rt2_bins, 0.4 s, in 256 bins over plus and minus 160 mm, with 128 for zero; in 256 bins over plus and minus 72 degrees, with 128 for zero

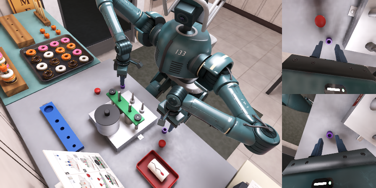R 298 -125 60, 0 -1 -100, 70 72 -1, 40. L 310 216 59, 0 1 -100, 2 -100 -1, 40. Base. Camera 716 426 771, -46 -45 -76, -76 64 8

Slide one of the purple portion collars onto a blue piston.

0 129 129 111 128 128 128 162 128 128 128 128 128 128 162 128 128 128
